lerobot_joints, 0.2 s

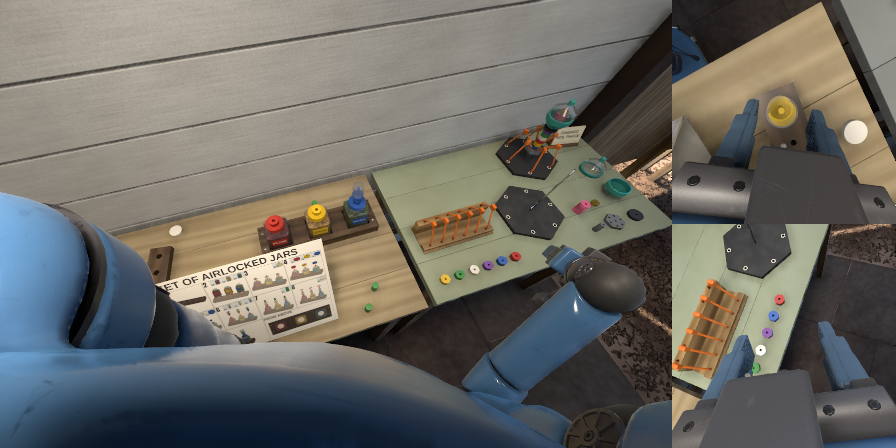R joints 30 -1 138 0 -94 1, 447 -428 316, 58 -34 -74, -52 -86 -1, 68. L joints 81 -1 107 -26 -106 84, 37 570 131, -43 5 -90, 13 99 0, 50. Torso joints 828. Base. Camera 96 16 887, 49 12 -86, 24 -97 0
{"right_j1.pos": 30.1, "right_j2.pos": -1.3, "right_j3.pos": 137.7, "right_j4.pos": -0.1, "right_j5.pos": -94.5, "right_j6.pos": 1.2, "right_grip.pos": 72, "left_j1.pos": 81.4, "left_j2.pos": -0.9, "left_j3.pos": 107.2, "left_j4.pos": -26.5, "left_j5.pos": -105.5, "left_j6.pos": 83.8, "left_grip.pos": 54, "t1.pos": 827.6, "forward.pos": 0.0, "left.pos": 0.0, "turn_left.pos": 0.0}

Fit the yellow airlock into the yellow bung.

{"right_j1.pos": 30.1, "right_j2.pos": -1.3, "right_j3.pos": 137.7, "right_j4.pos": -0.1, "right_j5.pos": -94.5, "right_j6.pos": 1.2, "right_grip.pos": 73, "left_j1.pos": 81.2, "left_j2.pos": -1.5, "left_j3.pos": 104.8, "left_j4.pos": -26.3, "left_j5.pos": -102.4, "left_j6.pos": 85.6, "left_grip.pos": 54, "t1.pos": 827.6, "forward.pos": 0.1, "left.pos": -0.1, "turn_left.pos": 0.0}
